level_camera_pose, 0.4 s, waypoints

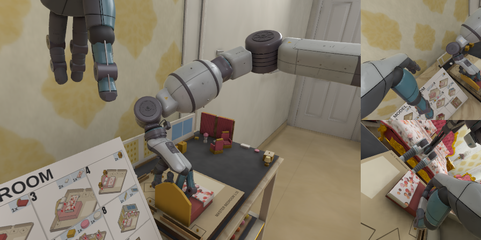R -10 425 532, -13 97 -22, 79 -3 -61, 23, tips 24 28 133, 25 88 135, 8 56 78. L -133 59 326, 0 100 0, 65 0 -76, 119, tips 22 14 152, 30 -130 154, 6 -130 154. Base. Camera 1287, 2 34 94, 100 -5 0
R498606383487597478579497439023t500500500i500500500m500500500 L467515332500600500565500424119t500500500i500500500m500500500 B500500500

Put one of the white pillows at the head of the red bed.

R498606383487597478579497439024t500499501i500501500
